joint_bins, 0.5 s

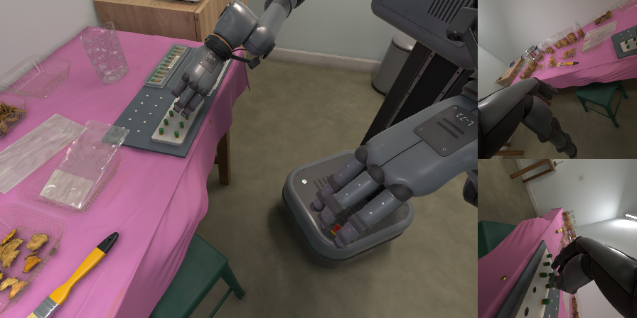R joints 14 47 -40 118 10 -41 -2, 586 -130 797, 60 -16 -79, 50 84 21, 14, tips 17 32 124, 25 62 125, 6 61 125, -13 40 66. L joints 10 19 3 144 19 -115 17, 449 274 935, 0 0 -100, -100 0 0, 96, tips 17 13 122, 29 -106 123, 6 -107 125, -18 -107 121. Torso joints 557. Camera 652 367 1206, -24 -58 -78, -93 37 1

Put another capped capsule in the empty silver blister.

128 127 128 127 127 129 128 36 128 128 128 128 128 128 128 128 128 128 128 128 128 128 128 128 128 128 128 255 128 128 128 128 128 128 128 128 128 128 128 128 128
